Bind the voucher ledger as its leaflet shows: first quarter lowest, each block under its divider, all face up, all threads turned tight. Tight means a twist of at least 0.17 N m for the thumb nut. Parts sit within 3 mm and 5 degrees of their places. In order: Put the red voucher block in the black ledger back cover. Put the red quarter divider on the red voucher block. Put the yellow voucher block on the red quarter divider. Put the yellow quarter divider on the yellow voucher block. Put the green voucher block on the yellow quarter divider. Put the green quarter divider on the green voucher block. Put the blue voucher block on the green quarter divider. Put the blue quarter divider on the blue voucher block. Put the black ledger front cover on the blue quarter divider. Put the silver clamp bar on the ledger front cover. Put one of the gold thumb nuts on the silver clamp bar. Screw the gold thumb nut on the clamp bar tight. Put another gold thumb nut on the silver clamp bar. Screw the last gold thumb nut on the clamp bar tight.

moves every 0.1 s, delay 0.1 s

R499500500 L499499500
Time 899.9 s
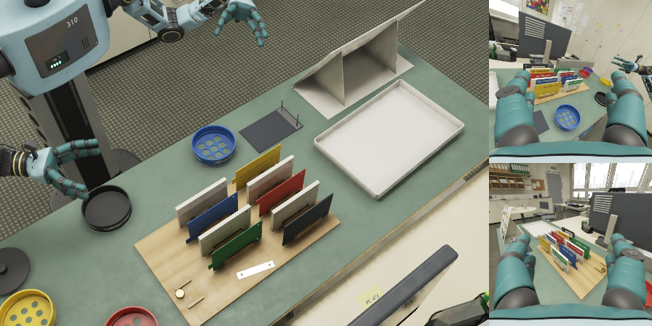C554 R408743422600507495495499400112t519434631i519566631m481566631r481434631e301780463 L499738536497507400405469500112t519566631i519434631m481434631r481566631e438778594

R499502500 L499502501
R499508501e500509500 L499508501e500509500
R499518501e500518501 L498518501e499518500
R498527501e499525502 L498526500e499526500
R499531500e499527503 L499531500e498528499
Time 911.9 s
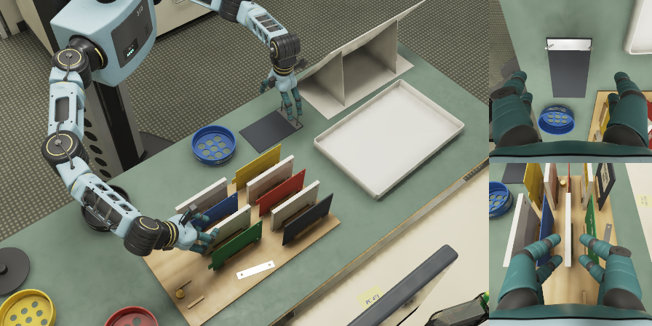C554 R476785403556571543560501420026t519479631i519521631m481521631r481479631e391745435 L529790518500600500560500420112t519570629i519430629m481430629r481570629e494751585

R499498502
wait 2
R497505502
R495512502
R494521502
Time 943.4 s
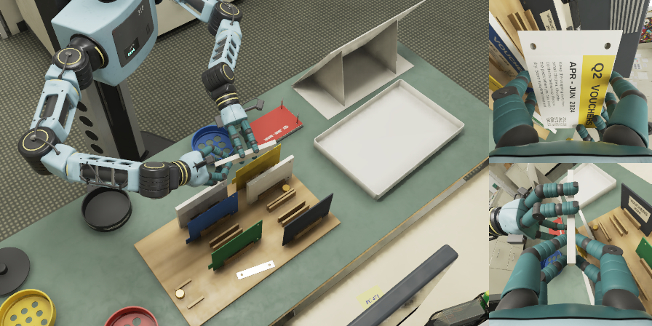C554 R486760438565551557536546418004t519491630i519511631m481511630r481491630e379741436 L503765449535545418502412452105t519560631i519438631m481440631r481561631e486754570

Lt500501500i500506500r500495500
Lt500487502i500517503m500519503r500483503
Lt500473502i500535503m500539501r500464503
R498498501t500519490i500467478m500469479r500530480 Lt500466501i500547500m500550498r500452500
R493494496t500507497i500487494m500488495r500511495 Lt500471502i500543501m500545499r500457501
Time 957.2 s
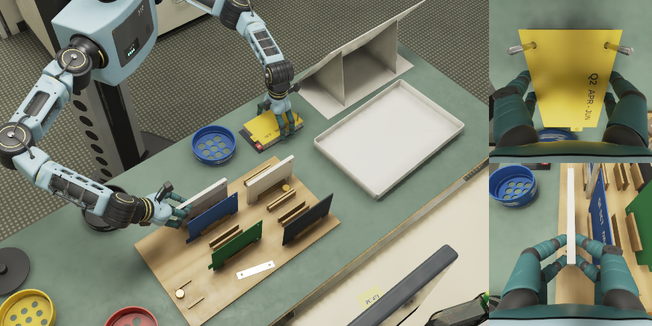C554 R458796426557571542560500420004t519491630i519511631m481511630r481490630e361742439 L526814517499600499559500419111t519563631i519436631m481436631r481563631e495759587

R499470501m500461470r500537471 L499479501t500505498r500505498
R501459502501500500500 L499470501i500498499m500498499r500502499
R510450506506502501500 L497457498498501498500
R521448511511506502500 L495448492496502496500
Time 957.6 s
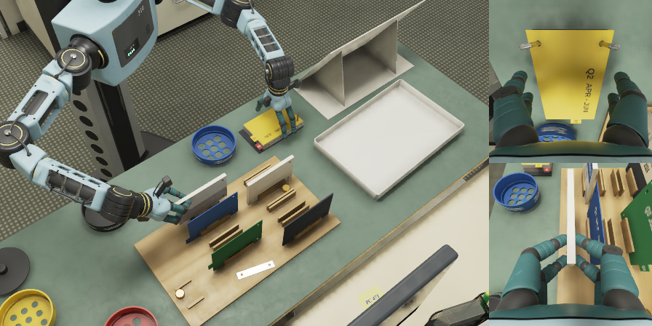C554 R459784426557570543559501420004t519491630i519511631m481511630r481490630e360741440 L526805516500600499559499419112t519570629i519430629m481430629r481570629e496755587

R535453516518509503500 L487446478489504492500e503487499
R545459520523512504500 L480450463483507488500
R550463522526514504500e539502492 L474457451477509484500e500499499
R550466523526514504500 L471461446474510481500
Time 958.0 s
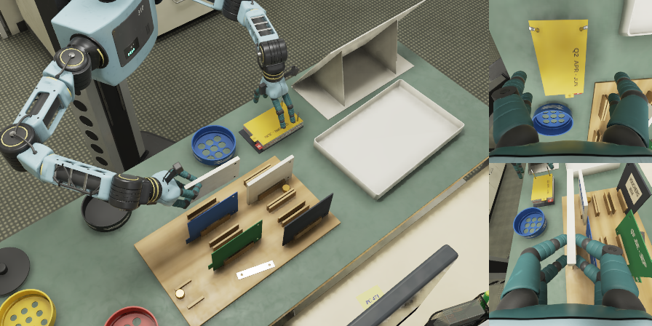C554 R473770432559562552549524416004t519491630i519511631m481511630r481490630e371742437 L521787505512598482552479417112t519570629i519430629m481430629r481570629e496752588

R544470521522513503500 L470462444473511481500
R535476518518510503500 L469463443473511480500
R521485511511507501500 L469463443472511481500
L469464442472511480500
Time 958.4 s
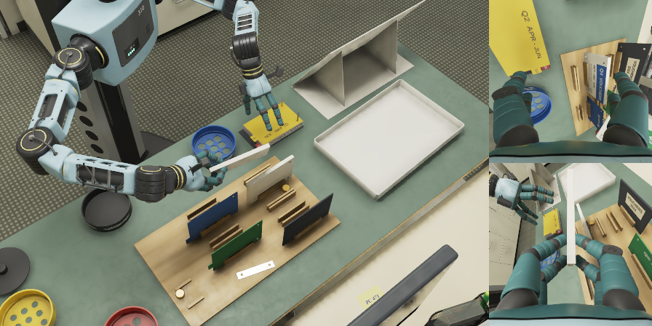C554 R485761437563553557537543418004t519491630i519511631m481511630r481490630e380742435 L513776488526585455536448422112t519570629i519430629m481430629r481570629e496751585

R502497502 L470464442472511480500
L471465444473511480500
L474468452476510483500
L479474462480508487500
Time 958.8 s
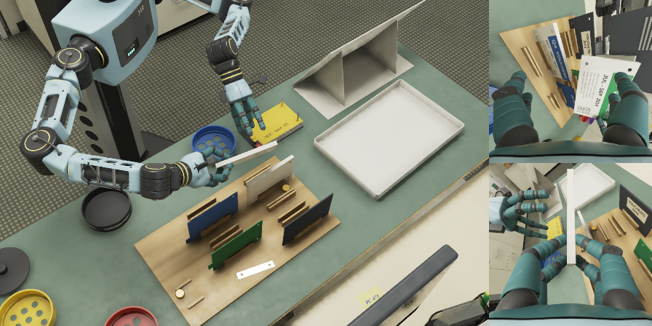C554 R487760437565551557536545418004t519491630i519511631m481511630r481490630e380742436 L503764467535560428513421440112t519570629i519430629m481430629r481570629e493752579

L487484477487505492500
L493493489
L497499498497501498500
hold
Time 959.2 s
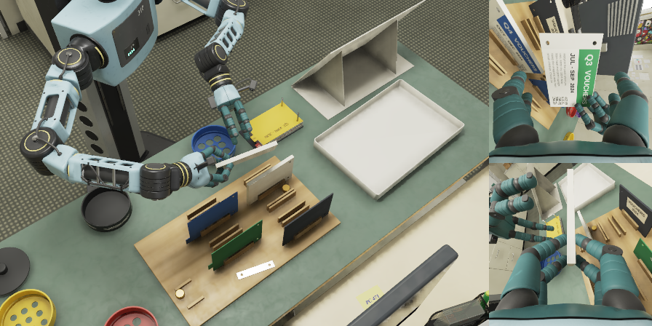C554 R487760437565551556536545418004t519491630i519511631m481511630r481490630e380742436 L498758459536546419502413451112t519570629i519430629m481430629r481570629e491753577

hold
hold
L503503494
L506508487
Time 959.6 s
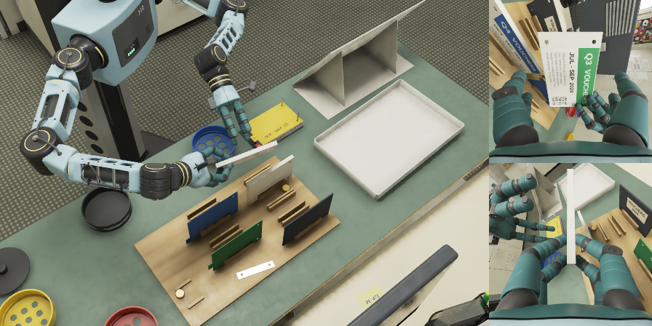C554 R487760438565551556536545418004t519491630i519511631m481511630r481490630e380742435 L499759459536546419502412452112t519570629i519430629m481430629r481570629e491753577

L510513479
L511515476
L510513478
L508510484
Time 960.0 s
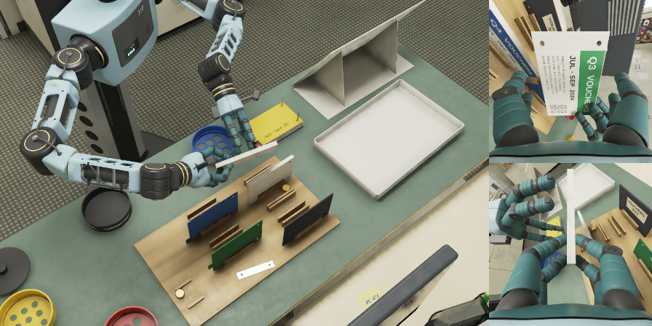C554 R487760437565551556536545418004t519491630i519511631m481511630r481490630e380742435 L502764451536546419502413451112t519570629i519430629m481430629r481570629e487753571

L504505492
L502502497t500495502i500507502m500505502r500493502
Ri500459468r500536472 Lt500489502i500513502m500511502r500487502
Lm500511502r500489502
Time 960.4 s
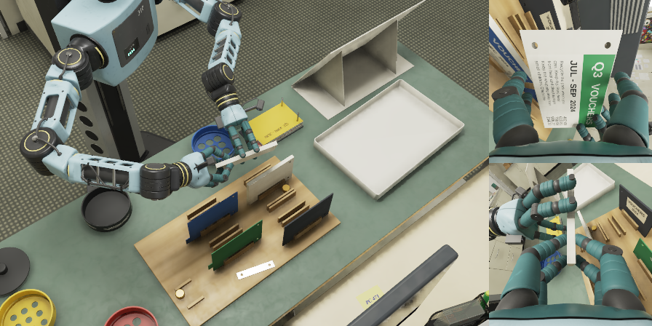C554 R487760438565551556536545418004t519491630i519511631m481511630r481490630e380742435 L503765448536546419502412452112t519565630i519435630m481434630r481565630e485753569

Lt500493501i500507501
Lt500498500i500501500r500498500
Lt500487503i500520504m500519504r500480504
Lt500475503i500539502m500537502r500461502
Lt500470502i500547499m500545500r500453499
R498498501t500521489i500467478m500468479r500529481 Lt500472502i500544499m500542500r500456499
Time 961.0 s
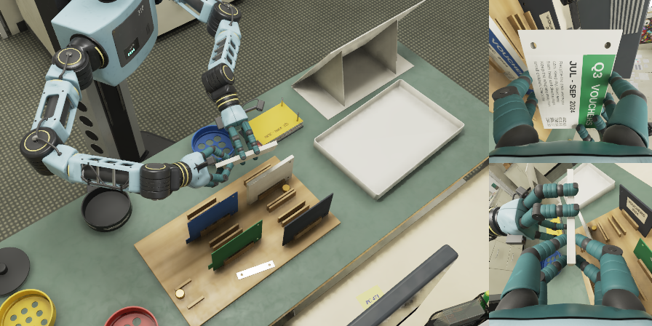C554 R487760437565551556536545418004t519491630i519511631m481511631r481490630e380742435 L503765448536546419502412452099t519557631i519442631m481442632r481558631e485753569

R494494496t500507497i500487495m500488495r500511495 Lt500474502i500541500m500540500r500459500
R487489491t500499500i500501500m500501500r500499500 Lt500476502i500539501m500538501r500462501
R480483484t500497500i500503500m500503500r500497500 Lt500477502i500537501m500536501r500463501
R472479478t500501499i500500499m500500499r500501499 L502501505501499500500t500478502i500536501m500534501r500465501
R463482473499502501500t500499500i500501500m500501500r500499500 L503503514505498503500t500479502i500535501
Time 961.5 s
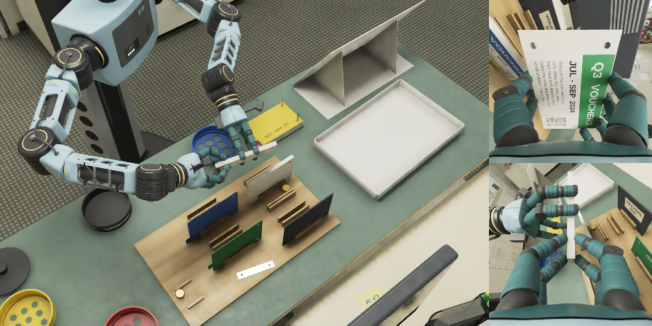C554 R481756433565551556536545418008t519489630i519513631m481513631r481488630e377741436 L503765448536546419502413452100t519557631i519442631m481442632r481558631e485753569

R454488470497504501500t500496500i500503500m500503500r500496500 L506508527510496507500i500534502m500533502r500467502
R444497467494507502500 L511514544517494512500t500480502m500532502
R438504467492508502500t500496500m500503500 L514520557522491516500i500533502r500468502
R434510467490510503500t500498501 L516523565525490519500m500531502
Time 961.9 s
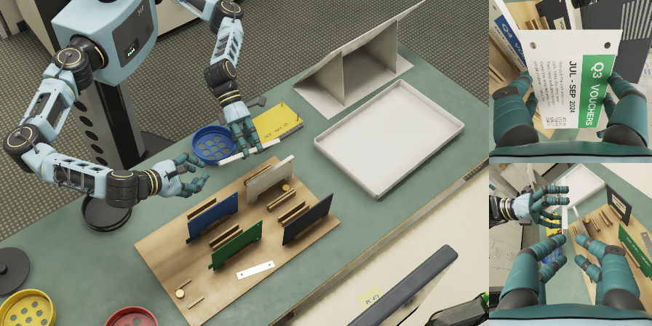C554 R464754422568554549529541414015t519485630i519516631m481515631r481485630e365739438 L507770460535562430515422439100t519557631i519442631m481442632r481558631e489752574

R433512467490510503500i500501500r500499501 L517524567526489520500
R433513467490511503500e456497519 L518524568527490520500
R433513466490511503500e461500520 L518525568528490520500t500481502i500532502m500530502r500469502
R433514466490511503500 L518525568528489520500
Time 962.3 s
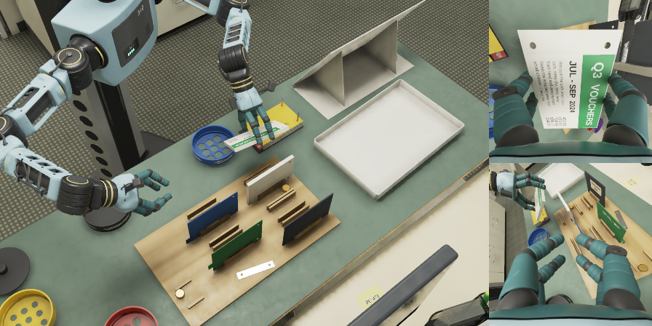C554 R442758410572561533517531406017t519484631i519517631m481516631r481484631e349738445 L513779483525586456537449422100t519557631i519442631m481442631r481558631e494751581

R433514466490511504500 L518525568528489520500
R433513467490511504500 L518525567527489520500
R433513467490510504500 L517526564526490519500i500530502m500529502r500470502
R433513467490510503500 L513527550520492515500t500482502r500471502
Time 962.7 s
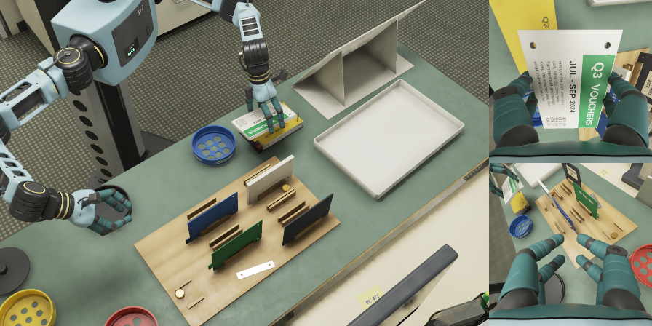C554 R422763399573566518505522403017t519484631i519517631m481516631r481484631e338738453 L518788503511598484553481418100t519558631i519442631m481442631r481558631e495751585

R433513466490511503500 L508528533514495509500m500528502
R434513466490511503500 L503525516
R434514466490511503500 L500520507503499502500
R435515467490511503500 L499512503
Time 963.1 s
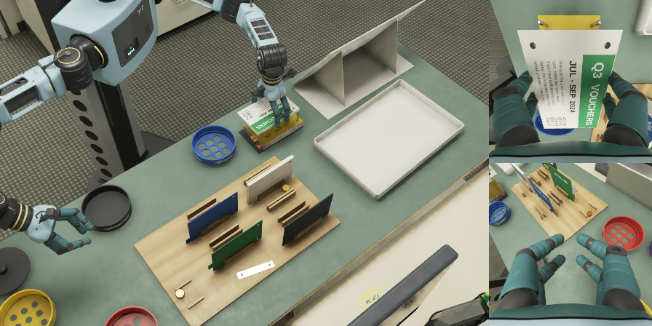C554 R396768386572569500491509401017t519484631i519517631m481516631r481484631e333738459 L521798513500600500559499419100t519558631i519441631m481442631r481558631e495753585

R439517470490510503500
R457520479493508502500 Lt500483503i500529503m500527503r500472503
R477522489
R492518497498502501500 L500499501
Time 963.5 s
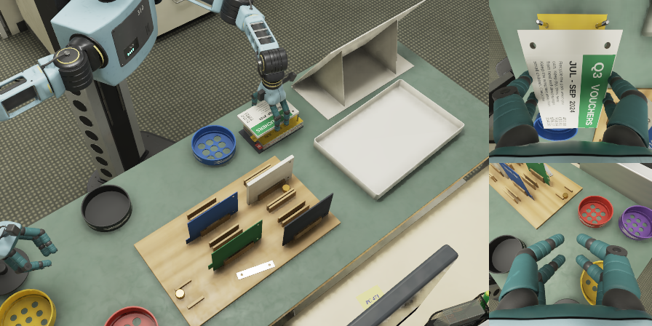C554 R380774378570570488482501402017t519484631i519517631m481516631r481484631e331740461 L521799514500600500559500419100t519558631i519441631m481442632r481558631e495754585

R498511500 Lt500480502i500533502m500530502r500469502
Lt500478502i500536501m500534501r500465501
Lt500477502i500538501m500535501r500464501
Lt500478502i500536501
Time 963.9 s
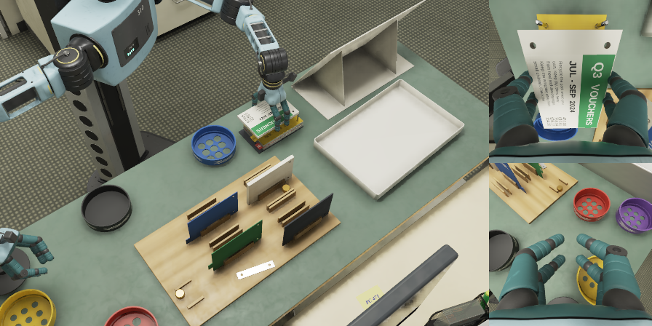C554 R379778377569571486481500402017t519484631i519517631m481516631r481484631e331740461 L521799514500600500559500419100t519557631i519441631m481442632r481558631e495754585

Lm500534501r500466501
Lt500479503i500535502m500533502
Li500534502m500532502r500467502
L502499503
L506500506
L510501509t500477502i500537501m500535501r500464501
L513501510i500539501m500536501r500463501
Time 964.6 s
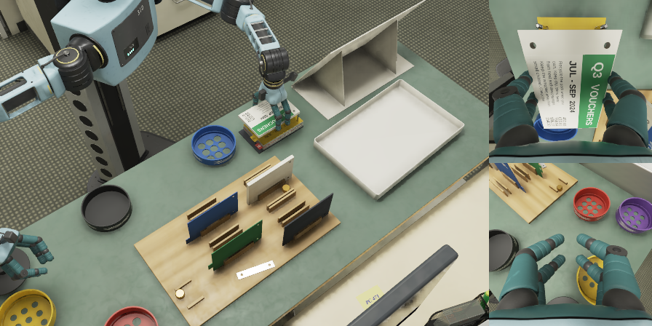C554 R379778377569571486481500402017t519484631i519517631m481516631r481484631e331740461 L523800515500600500559500419100t519557631i519441631m481442632r481558631e495753586

L511503509499501499500i500538501
L507505506
L502508503r500464501
L499510501500500500500
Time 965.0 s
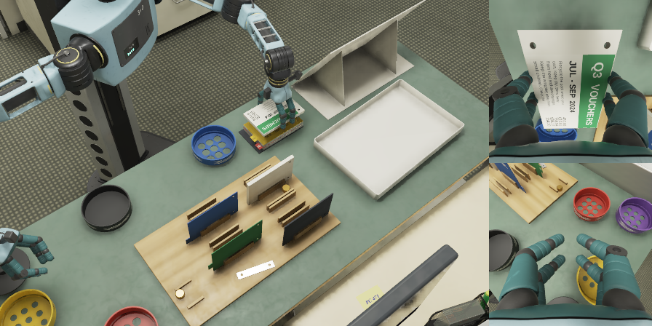C554 R379778377569571486481500402017t519484631i519517631m481516631r481484631e331740461 L526802517500600499559499419100t519557631i519442631m481442632r481558631e496754587

L498513500
L498518501t500478502i500537501m500535501r500465501
L499520501
L500520502
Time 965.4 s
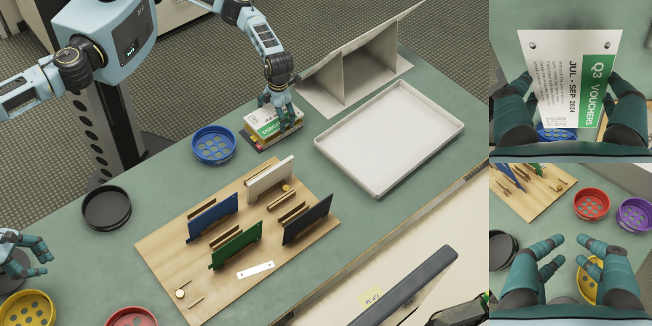C554 R380778377569571486481500402017t519484631i519517631m481516631r481484631e331740461 L526807516500600500559500419100t519557631i519441631m481442632r481558631e495756587

L500514502
hold
Lt500489502i500518503m500517503r500483503
Lt500499500i500501500m500501500r500499500
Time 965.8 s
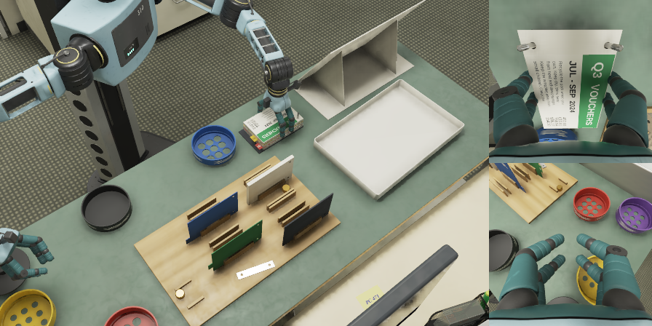C554 R379778377569571486481500402017t519484631i519517631m481516631r481484631e331740461 L526811517500600499559499419101t519558631i519441631m481441631r481559631e495758587

L499493501t500502500i500498500m500498500r500502500
L499482501t500504500i500496500m500496500r500504500
L498466499499501499500t500501501i500500501m500500501r500501501
L497452496497501498500t500504500i500496500m500496500r500504500e504483498
L491446485493503495500t500509498i500492498m500492498r500508498e502486499
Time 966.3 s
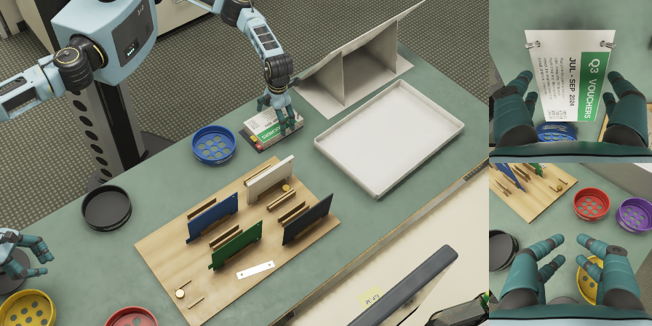C554 R379778377569571486481500402017t519484631i519517631m481516631r481484631e331740461 L526804516501600499558499419107t519561631i519438631m481438631r481562631e496754588

L484449469486506490500m500492497r500508497e501491500
L476455456479508485500i500495498
L472459447475510482500t500502499
L470462445473510481500
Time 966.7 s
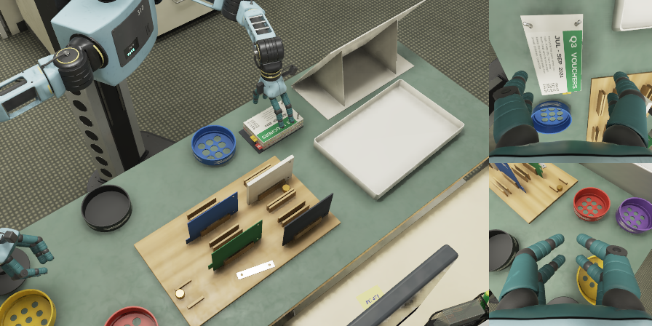C554 R379778377569571486481500402017t519484631i519517631m481516631r481484631e331741461 L521787505512598482551478417112t519570629i519430629m481431629r481570629e496752588

L470463443473511481500m500499500
L470464443473511481500
L470464443472511481500
L470464443472511481500
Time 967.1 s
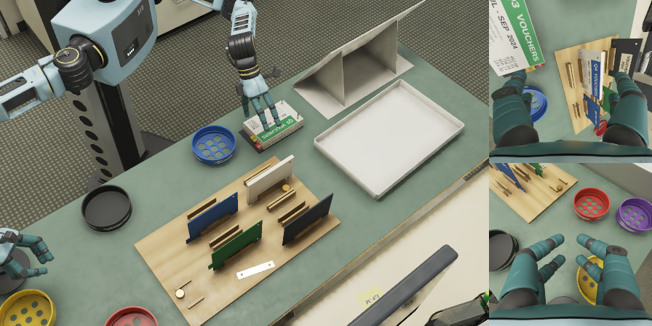C554 R379778377569571486481500402017t519484631i519517631m481516631r481484631e331741461 L510773483530580448530440426112t519571629i519430629m481429629r481570629e495752585

L470464443472511481500
L472467447474511482500
L477473455478509484500
L483481469484506489500
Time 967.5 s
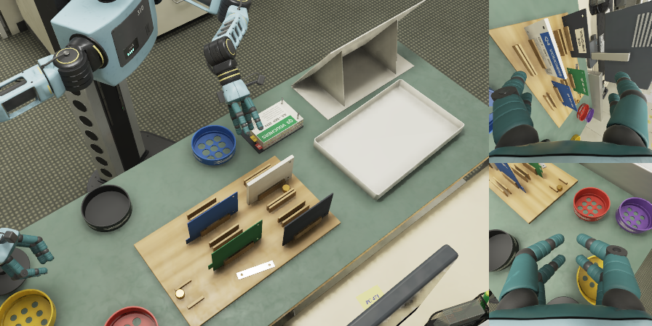C554 R379778377569571486481500402017t519484631i519517631m481516631r481484631e331741461 L502762466535557426510419443112t519571629i519430629m481429629r481570629e492753579

L490489484490504494500
hold
L499499500498501499500
hold
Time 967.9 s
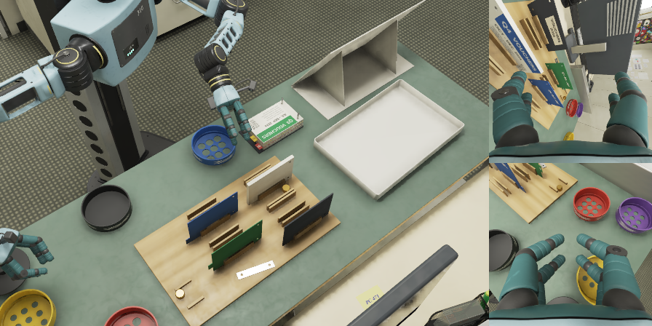C554 R379778377569571486481500402017t519484631i519517631m481516631r481484631e331741461 L498758459536546419502412452112t519571629i519430629m481429629r481570629e491754577

hold
hold
hold
B499499502
B497497510
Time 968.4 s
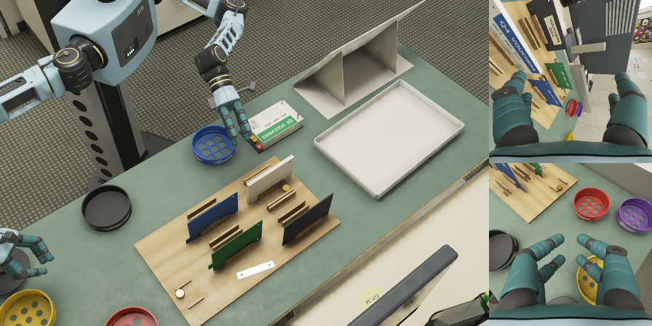C554 R379778377569571486481500402017t519484631i519517631m481516631r481484631e331741461 L498759459536545418501412452112t519571629i519430629m481429629r481570629e491754577

B493493521
B489489533
R499499501 B485486543
B482482553
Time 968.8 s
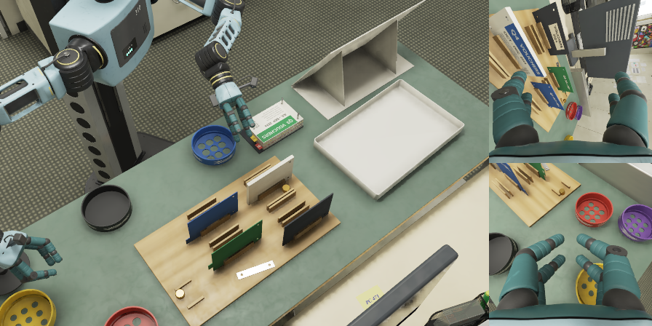C554 R391778375570571492490500401017t519484631i519517631m481516631r481484631e335741454 L502759467543545422506412452112t519571629i519430629m481429629r481570629e484754584

B479479562
B478477569
B476475575
B475473579
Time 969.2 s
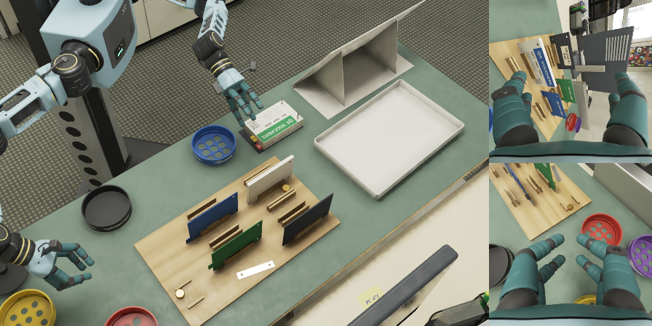C554 R412778373571571504506500400017t519484631i519517631m481516631r481484631e345741439 L506759482555545430513412454112t519571629i519430629m481429629r481570629e467754596

B473472582
B473472582
B474472582
B475473579
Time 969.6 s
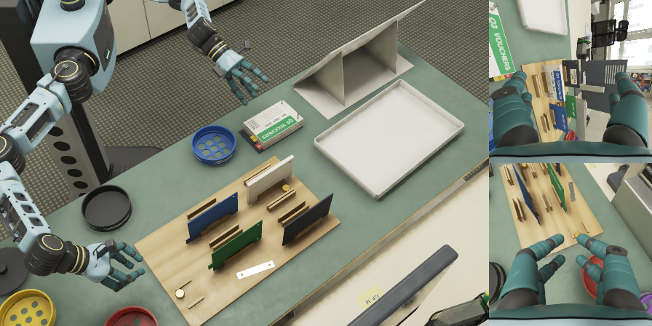C554 R442778376568571521529500404017t519484631i519517631m481516631r481484631e362741425 L508759504570545445524412458112t519571629i519430629m481429629r481570629e443754606

B476474575
B477476569
B479479562
B482483554
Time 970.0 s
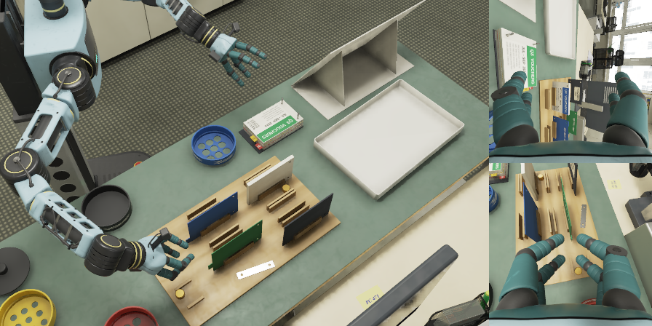C554 R470778386561571536551500414017t519484631i519517631m481516631r481484631e378740416 L505759526581545463533412465112t519571629i519430629m481429629r481570629e421754610

B486486544
B489489533
B493493522
B496497511
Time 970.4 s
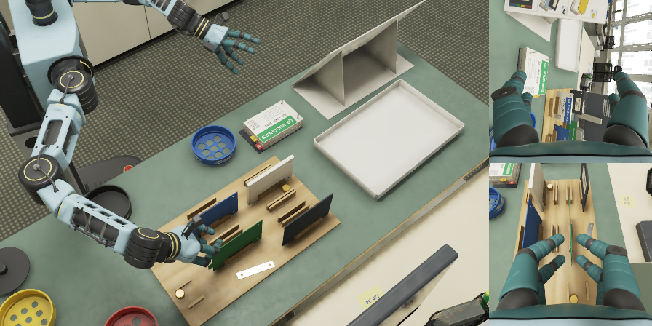C554 R482778392557571542560500420017t519484631i519517631m481516631r481484631e387740413 L502759535584545471537412469112t519571629i519430629m481429629r481570629e409754610

hold
hold
hold
hold
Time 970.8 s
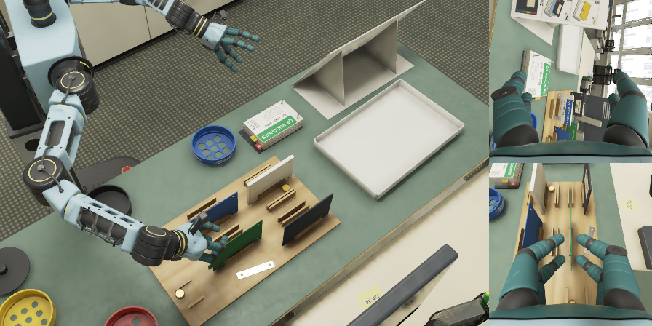C554 R482778393557571542560500420017t519484631i519517631m481516631r481484631e387740413 L501759536584545472537412469112t519571629i519430629m481429629r481570629e409754610

R499507500
R499516500
R499528500
R499535500
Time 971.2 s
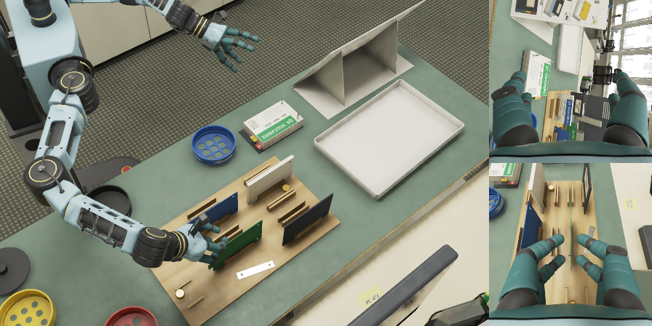C554 R482782393557571542560500420017t519484631i519517631m481516631r481484631e388742413 L501759536584545472537412469112t519571629i519430629m481429629r481570629e409754610

R499535500
R498531501t500505500i500495500m500496500r500506500
R498523501
R498517501t500505500i500495500r500506500
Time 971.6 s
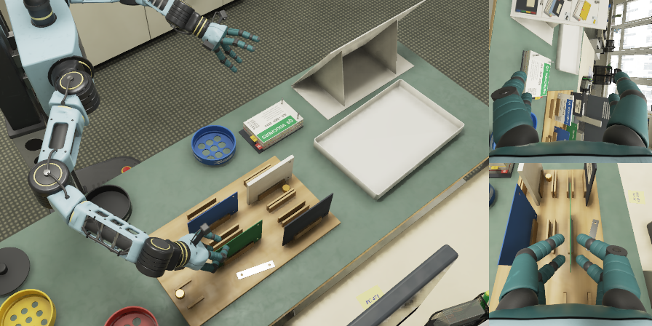C554 R483793393557570543560500420012t519486631i519515631m481515631r481486632e388745413 L501759536584545472537412469112t519571629i519430629m481429629r481570629e409754610

Rt500505500i500495500m500496501r500506500
R499504500t500505500i500495500m500496501r500506500
Rt500505500i500495500m500495500r500506500
Rt500504500i500495500m500494500
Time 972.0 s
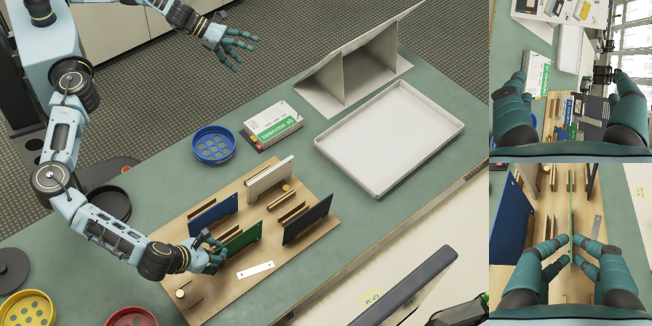C554 R483796393557571542560500420001t519492631i519509631m481510632r481493632e389746413 L501759536584545472537412469112t519571629i519430629m481429629r481570629e409754610

Rt500501499i500498499m500498499r500503498
R498498501t500511494i500482490m500483491r500519489
R499492501t500521486i500468477m500469478r500533476
R499481501t500527481i500461468m500461468r500540466
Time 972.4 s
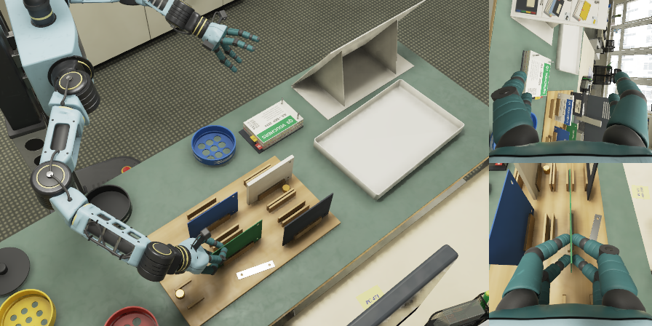C554 R483796393557571542560500420000t519495630i519507631m481507631r481495631e389745413 L501759536584545472537412469112t519571629i519430629m481429629r481570629e409754610

R499462501m500462469r500539467
R499446502t500525483
R501436511501498501500r500538468
R503436523503497502500
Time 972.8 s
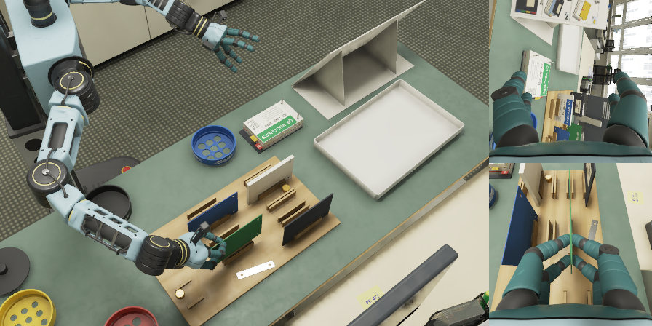C554 R483783393557571542560500420000t519495630i519507630m481507630r481496631e388741413 L501759536584545472537412469112t519571629i519430629m481429629r481570629e409754610

R508451544505494503500
R512469562507492504500
R515484574508490504500
R516491579509489505500
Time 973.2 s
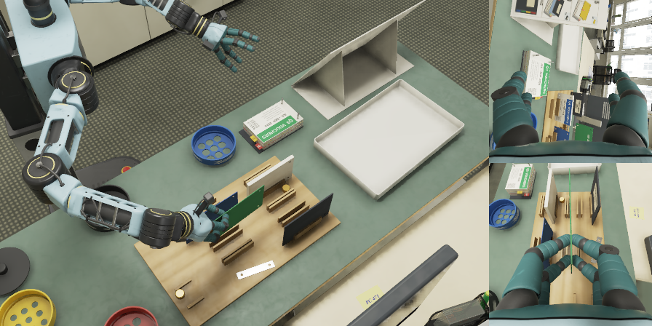C554 R487768411550571551566507425000t519495630i519507630m481507630r481496631e389738413 L501759536584545472537412469112t519571629i519430629m481429629r481570629e409754610

R516493580509489505500
R516493580509489505500
R515494580509489505500
R515493580509489505500
